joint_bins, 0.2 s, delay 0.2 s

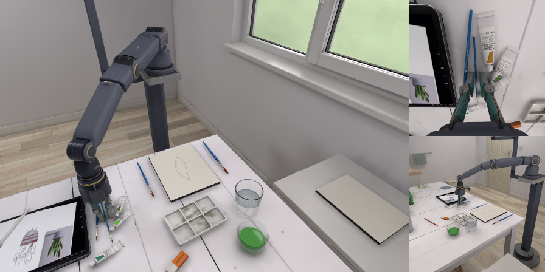R joints 35 89 -8 28 12 61 -43, 607 -360 16, 7 0 -100, -5 100 0, 11. Camera 1123 -309 600, -72 38 -57, 46 89 1

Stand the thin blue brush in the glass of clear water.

128 128 128 128 128 128 128 0
